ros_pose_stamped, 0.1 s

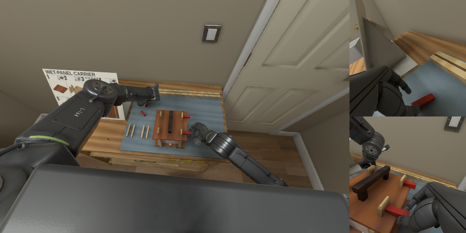R 366 -49 159, 0 51 -86, 100 1 1, 2, tips 15 29 105, 14 50 105, 6 37 56, -9 35 51, -18 34 46. L 602 245 58, 27 -3 -96, -9 -100 1, 14, tips 13 -21 104, 13 -57 105, 6 -36 62, -8 -34 55, -18 -32 49. Base. Head 5 60. Camera 120 5 741, 50 4 -87, 9 -100 0
right_pose: {position: {x: 0.3662, y: -0.0491, z: 0.1587}, orientation: {x: -0.675, y: -0.687, z: -0.192, w: 0.185}}
right_gripper: {position: 0.0018}
right_thumb: {thumb_x: 0.0146, thumb_y: 0.0292, thumb_z: 0.1051}
right_index: {index_x: 0.0135, index_y: 0.0499, index_z: 0.1054}
right_middle: {middle_x: 0.0058, middle_y: 0.0373, middle_z: 0.0563}
right_ring: {ring_x: -0.0086, ring_y: 0.0349, ring_z: 0.0506}
right_little: {little_x: -0.0178, little_y: 0.0343, little_z: 0.0456}
left_pose: {position: {x: 0.6022, y: 0.2454, z: 0.0577}, orientation: {x: 0.990, y: -0.044, z: 0.135, w: 0.010}}
left_gripper: {position: 0.0136}
left_thumb: {thumb_x: 0.0129, thumb_y: -0.0205, thumb_z: 0.1041}
left_index: {index_x: 0.0127, index_y: -0.0571, index_z: 0.1054}
left_middle: {middle_x: 0.0056, middle_y: -0.0363, middle_z: 0.0618}
left_ring: {ring_x: -0.0081, ring_y: -0.0336, ring_z: 0.0552}
left_little: {little_x: -0.0180, little_y: -0.0322, little_z: 0.0495}
base: {forward: 0.0000, left: 0.0000, turn_left: 0.000}
head: {pan: 0.088, tilt: 1.046}

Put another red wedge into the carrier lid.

right_pose: {position: {x: 0.3665, y: -0.0404, z: 0.1571}, orientation: {x: -0.675, y: -0.687, z: -0.192, w: 0.185}}
right_gripper: {position: 0.0000}
right_thumb: {thumb_x: 0.0152, thumb_y: 0.0348, thumb_z: 0.1037}
right_index: {index_x: 0.0141, index_y: 0.0450, index_z: 0.1043}
right_middle: {middle_x: 0.0058, middle_y: 0.0373, middle_z: 0.0564}
right_ring: {ring_x: -0.0087, ring_y: 0.0348, ring_z: 0.0507}
right_little: {little_x: -0.0173, little_y: 0.0344, little_z: 0.0456}
left_pose: {position: {x: 0.6023, y: 0.2452, z: 0.0576}, orientation: {x: 0.990, y: -0.045, z: 0.135, w: 0.010}}
left_gripper: {position: 0.0134}
left_thumb: {thumb_x: 0.0130, thumb_y: -0.0205, thumb_z: 0.1041}
left_index: {index_x: 0.0131, index_y: -0.0569, index_z: 0.1051}
left_middle: {middle_x: 0.0055, middle_y: -0.0365, middle_z: 0.0614}
left_ring: {ring_x: -0.0082, ring_y: -0.0344, ring_z: 0.0543}
left_little: {little_x: -0.0177, little_y: -0.0322, little_z: 0.0487}
